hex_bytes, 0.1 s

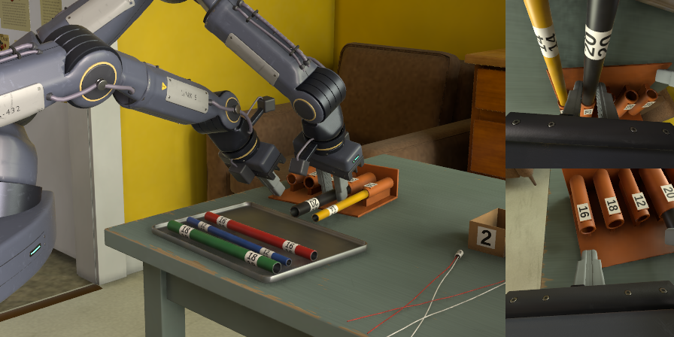R 45 436 1494, 48 73 48, 71 -1 -70, 0. L 144 421 1421, 18 85 49, -79 -17 59, 19. Camera 1236, 0 26 97, 100 0 0

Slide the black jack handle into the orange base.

800800800800800800FF47FD7FE807800800800FEE
